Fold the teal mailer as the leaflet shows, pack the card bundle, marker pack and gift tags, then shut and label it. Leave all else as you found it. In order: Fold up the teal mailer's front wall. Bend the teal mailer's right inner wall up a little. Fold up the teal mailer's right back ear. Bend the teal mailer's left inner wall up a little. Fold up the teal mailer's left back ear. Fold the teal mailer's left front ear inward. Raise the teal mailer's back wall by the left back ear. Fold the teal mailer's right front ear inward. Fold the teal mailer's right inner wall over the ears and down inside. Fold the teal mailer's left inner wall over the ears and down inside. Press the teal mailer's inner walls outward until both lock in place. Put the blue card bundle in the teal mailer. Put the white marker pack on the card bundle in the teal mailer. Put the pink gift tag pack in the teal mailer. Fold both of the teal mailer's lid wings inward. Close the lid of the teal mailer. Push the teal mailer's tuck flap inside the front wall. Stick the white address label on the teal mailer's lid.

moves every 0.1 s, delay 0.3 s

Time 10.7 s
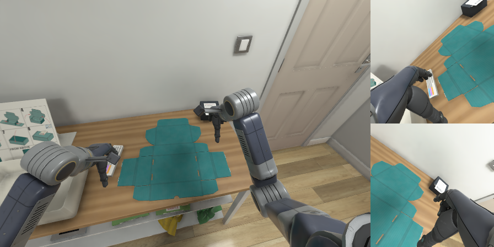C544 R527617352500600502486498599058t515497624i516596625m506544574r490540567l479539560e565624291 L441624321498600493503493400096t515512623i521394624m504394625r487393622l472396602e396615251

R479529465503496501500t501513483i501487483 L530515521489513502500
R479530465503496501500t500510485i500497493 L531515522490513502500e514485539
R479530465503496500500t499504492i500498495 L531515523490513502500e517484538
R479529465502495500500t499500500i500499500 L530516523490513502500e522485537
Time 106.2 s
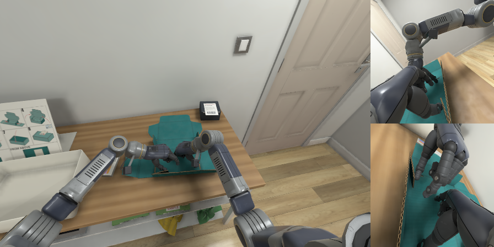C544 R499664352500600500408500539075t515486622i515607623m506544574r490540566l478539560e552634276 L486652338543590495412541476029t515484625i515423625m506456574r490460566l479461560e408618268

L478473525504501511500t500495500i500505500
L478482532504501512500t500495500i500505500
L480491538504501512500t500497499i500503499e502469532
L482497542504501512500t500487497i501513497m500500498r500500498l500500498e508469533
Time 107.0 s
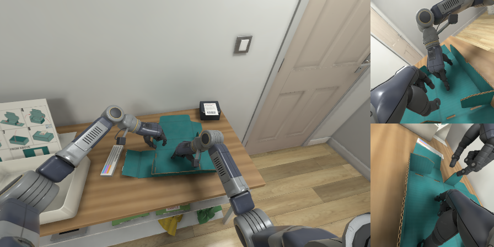C544 R499664352500600500408500539075t515486621i515608623m506544574r490540566l478539560e552634276 L468641366512599505402512483008t515470623i516437624m506457573r490460565l479461559e408597289

L490517525504501510500
L496522511504501508500t500497500i500503500
L498522502503500506500t500493500i500505500
L500517500502500504500t500493500i500506500e504502501
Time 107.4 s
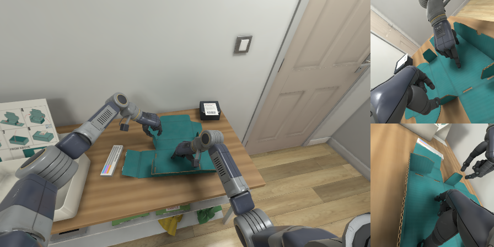C544 R499664352500600500408500539075t515486621i515608623m506544574r490540566l478539560e552634276 L462645379498600510401500485014t515473625i515433626m506456574r490460566l479461560e419589300

L500510499t499495500i500505500
Lt500495500i501506500
Ri501504498 Lt500495500i501506500
Lt500495500i501506500
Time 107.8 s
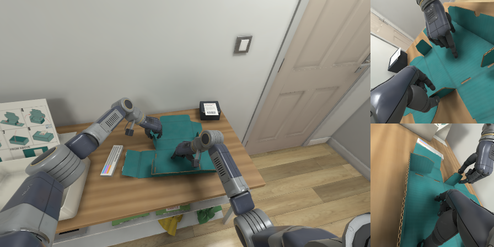C544 R499665352500600500408500539075t515486621i515608623m506544574r490540566l478539560e552634276 L462653380491599513401493485004t515467625i515439626m506457574r490460566l479461560e421591300

Lt500494500i500506500
Lt500494500i500505500
Lt501488495i502512495m500500499r500500499l500500499
Lt503476489i505524488m500500497r500500497l500500497
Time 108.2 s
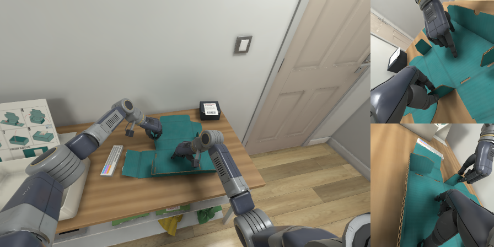C544 R499665352500600500408500539075t515486621i515608623m506544574r490540566l478539560e552634276 L462653380492599513401493485000t515461625i516445626m506457574r490460566l479461560e421591300

Ri501503498 Lt505466481i507533480
L500499499500500501500t505467482m500500497r500500497l501500497
L502497492503501503500t504467482i507533481m500500497r500500497l501499498
L504494483506501504500m500500497l501499498
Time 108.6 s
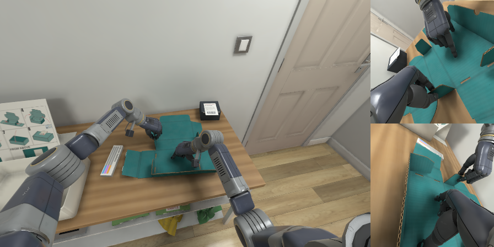C544 R499664351500600500408500539075t515486621i515608623m506544574r490540566l478539560e552634276 L462653380492599513401493485000t515459624i517447625m506456571r490460563l479461557e421591300

R499509497 L505492477507501505500m500500497r500500497l500500498
Rt499506501 L506492475507501505500t505468483i507533480m500500497r500500497l500500498
Ri498503498 L508496476509497504500e476503482
L511499476511493502500i507534480m500500497r500499498l500499498e477504481
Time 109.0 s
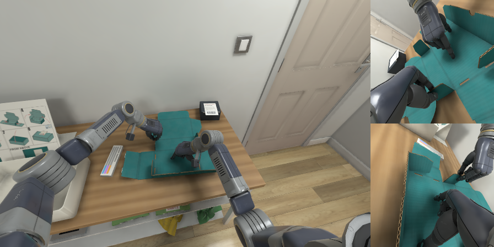C544 R499665351500600500407500538075t515486621i518608623m506544574r490540566l478539560e552634276 L463651374486597520402488486000t515458624i516447626m506456568r491460561l479460555e412593294

Ri497502498 L513502476511491501500
Ri497502498 L515505477510490501500
Ri496502498 L515509480509488501500m500499498r499499499l500499499
Ri496502498 L515512483508487500500
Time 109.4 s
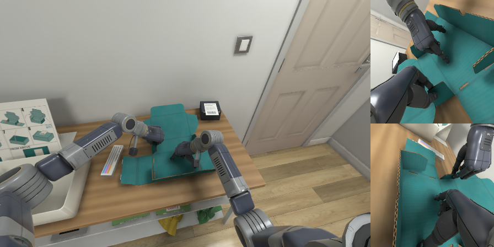C544 R499664351500600500407500538076t516485621i517609623m506544574r490540566l478539560e552634276 L466651365477590536405487472000t514458624i516447626m506456564r491459558l479459552e402595285

Ri497501498 L515514486507487500500
L515515488506487501500t510468483i507533480r500499499
L512513491503492500500t509467483
Ri498501499
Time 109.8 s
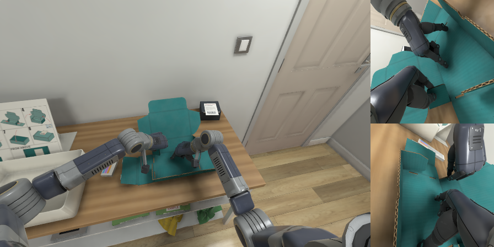C543 R499664351500600500407500538075t515486621i515609622m506544574r490540566l478539560e552634277 L469652361468585543412490454000t510458623i516447626m506455563r490459557l478458551e402602280

hold
L506508497
Rt498507502
hold
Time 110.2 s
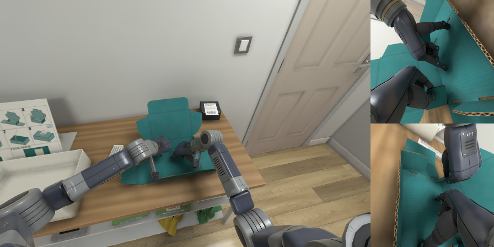C543 R499664352500600500407500538076t515485621i515608623m506544574r490540566l478539560e552633277 L470654360464582544416492446000t508458623i516446626m506455563r490458556l478458551e405607278

Ri499500499
hold
Ri499501499
hold
hold
Ri499501499
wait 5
Rt498507501
hold
Ri500501499
hold
hold
Rt498507502
hold
hold
Rt498508502i499501499 Lt511467483r500499499
hold
Rt498507501
hold
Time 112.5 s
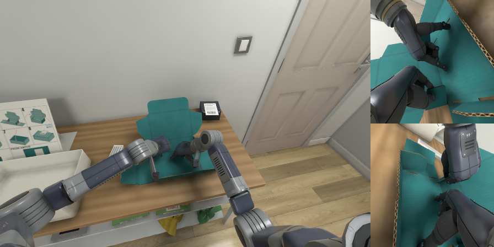C543 R499664352500600500408500538075t515486622i515608623m506544574r490540566l478539560e552634277 L470654360464582544416492446000t509459623i516446626m506455563r490457556l478458551e405607278

Ri499501499
hold
hold
hold
Rt497507501
hold
Ri498501499
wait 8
Ri499500499
hold
hold
hold
hold
hold
hold
Ri500500499
hold
hold
hold
hold
hold
hold
hold
Lt512467483
Ri499500499 L505508496497500499500
Ri499500499 L502507493497496499500
Ri499500499 L500507490498494499500
Ri499500499 L500509488498495500500
Ri498499499 L500510488497496500500
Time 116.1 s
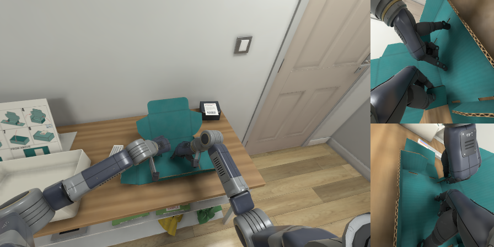C543 R499664352500600500408500538075t515486621i515608623m506544574r490540566l478539560e552634277 L470654359463582543417492444000t509458623i516446626m506455563r490457556l478458551e405608278

L500512488e500504494
L501512491498499500500e499503495
L501509495
hold
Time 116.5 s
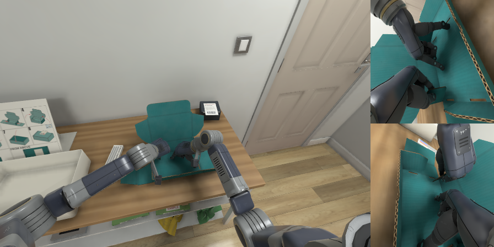C543 R499664352500600500408500538075t515486621i515608623m506544574r490540566l478539560e552633277 L469655355460583539422492438000t510458623i516447626m506455563r490457556l478458551e405611274

Ri499500499
hold
Ri500500499
hold
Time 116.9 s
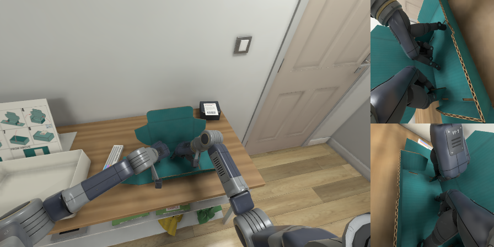C543 R499664352500600500408500538075t515486621i515608623m506544574r490540566l478539560e552634277 L468657353460583539423492437000t511458623i516447625m506455563r490457556l478458551e405612274

hold
Lt508467483
hold
hold
hold
hold
hold
hold
hold
hold
hold
hold
hold
hold
Lt507468483
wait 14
Lt506468483i507534480
hold
hold
L502510499498499500500
R502508500 L502515499498498500500
R505502499 L501513499
R507494498 L500512500498499501500t509467483
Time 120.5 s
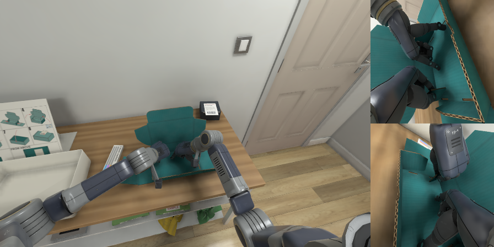C543 R499664352500600500408500538075t515486621i515608623m506544574r490540566l478539560e552634277 L469657353460583539423492437000t510459623i516447626m506455563r490457556l478458551e405612274

R507488498
R507482498t501509503i500497500
R509478495t502518502i500489501
R510473494i500488501
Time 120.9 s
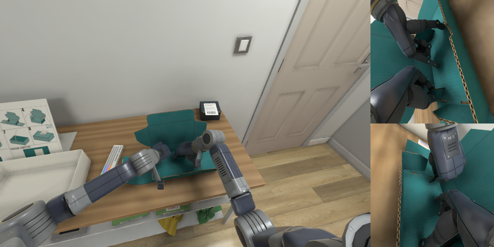C543 R501662351500600500408499538067t512492622i515605624m506544574r490540566l478539560e552634276 L469658353459583539424493435000t510459624i516447625m506455563r490457556l478458551e406613273

R511472494500501502500t501510500i500490500
R513472494499502505500t500507500i500490500
R515474493499503507500t500507500i500489500
R517475493499504508500t500501500i500489500
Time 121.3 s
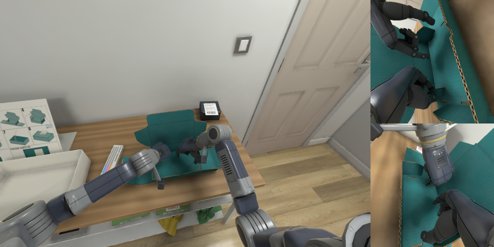C543 R505650348498600501408498539043t514509625i515591626m506544574r490540566l478539560e553634276 L469658353459583539424493435000t510459624i516447625m506455563r490457556l478458551e406613273

R521480490499504508500t500501500i500496500
R525486488498504508500t500501500i500496500
R527492487498504508500
R528496486499504508500t500499500i500499500
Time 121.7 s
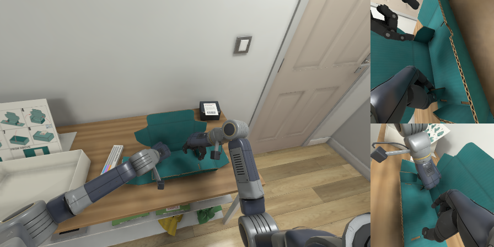C543 R514639344485599500412486545033t514513625i515580626m506544574r490540566l478539560e555635274 L469658353459583539424493435000t510459624i516447625m506455563r490457556l478458551e406613273

R528497486499504508500t501507499i501492499m500500499r500500499l501500499
R528498487499504508500t501502500i500499500m500500501r501500500l501500500
R526505489499504508500m500500501
R523514492499504508500
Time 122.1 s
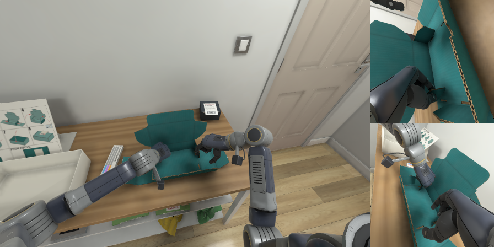C543 R526636338472596500417476551027t515517624i515575625m506544573r490540566l479539559e557637267 L469658353459583539424493435000t510459624i516447625m506455563r490457556l478458551e406613273

R513523497499503506500t500499500r499500500
R504529503499501503500r499500500
R499531506
R497528508
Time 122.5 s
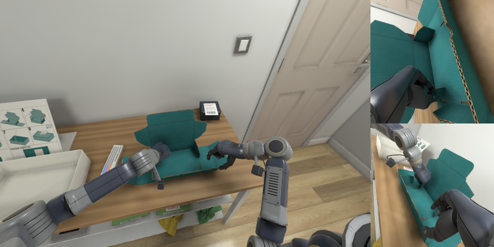C543 R533642335463593501423468555029t515517625i515577626m506544574r491540566l479539559e556638259 L469658353459583539424493435000t510459624i516447625m506455563r490457556l478458551e406613273

R494515515501495501500
R491501522502490503500
R487494526502489503500
R484493526501489502500
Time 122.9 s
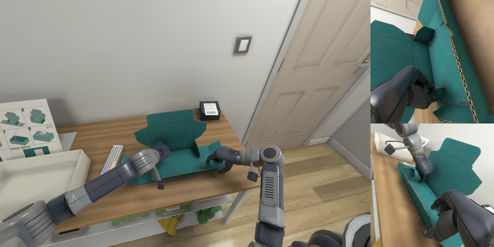C543 R531652341460592499421466550029t515516625i515577626m506544574r490540566l479539559e556638260 L469658353459583539424493435000t510459624i516447625m506455563r490457556l478458551e406614273

R479494521501488502500
R473495514502488502500t500502500
R470496507502488501500t500503500
R469498500502487501500
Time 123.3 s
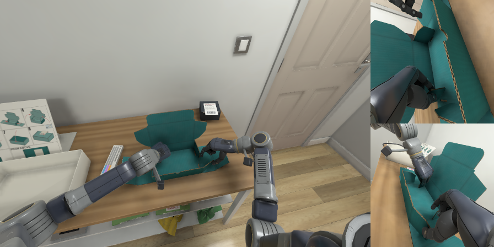C543 R525650349458590494415463537031t515514625i515577626m506544574r490540566l479539559e558634274 L469658353459583539424493435000t510459624i516447625m506455563r490457556l478458551e406613273

R470500493503486501500
R472501487503486501500
R476502481503487501500t500503500
R480503478503488500500
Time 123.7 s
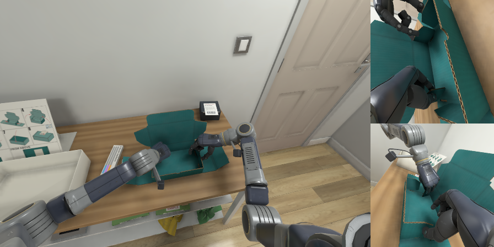C543 R510649349459590487409460515030t515516625i515577626m506544574r490540566l479539559e557631281 L469658353459583539424493435000t510459624i516447625m506455563r490457556l478458551e406613273

R484505478502490500500t501503499
R489507481501492500500
R494505488
Rt501500500
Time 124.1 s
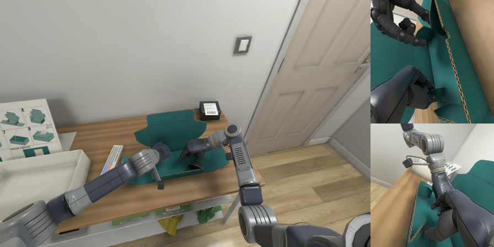C543 R503650340461591484408460499028t514518624i515577626m506544574r490540566l479539559e555632279 L469658353459583539424493435000t510459624i516447625m506455563r490457556l478458551e406614273

Rt501499500
hold
Rt501498501
hold
hold
